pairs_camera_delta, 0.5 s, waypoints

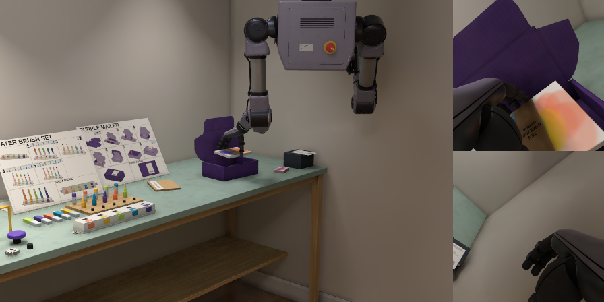R 608 -367 2877, 13 84 53, -53 -39 75, 47, tips 15 16 124, 23 77 125, 5 78 125, -14 78 121, -35 78 109. L 34 1 2937, -8 96 28, 69 26 -68, 96, tips 15 9 123, 26 -109 123, 5 -109 123, -16 -108 122, -39 -100 104. Base. Camera 693, 0 -98 -19

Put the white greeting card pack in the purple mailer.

R: position x=+1 y=+1 z=+0 rotation rx=+0.5 ry=+0.0 rz=+0.1 grip=-1 thumb thumb_x=+0 thumb_y=+0 thumb_z=+0 index index_x=+0 index_y=+0 index_z=+0 ring ring_x=+0 ring_y=+0 ring_z=+0 little little_x=+0 little_y=+0 little_z=+0 | L: position x=-7 y=+18 z=+9 rotation rx=+0.0 ry=+0.2 rz=+0.1 grip=-9 thumb thumb_x=-1 thumb_y=-16 thumb_z=+2 index index_x=+1 index_y=+9 index_z=+3 middle middle_x=+0 middle_y=+5 middle_z=+2 ring ring_x=+0 ring_y=+11 ring_z=+3 little little_x=-1 little_y=-1 little_z=-1 | base forward=+0 left=+0 turn_left=+0.0
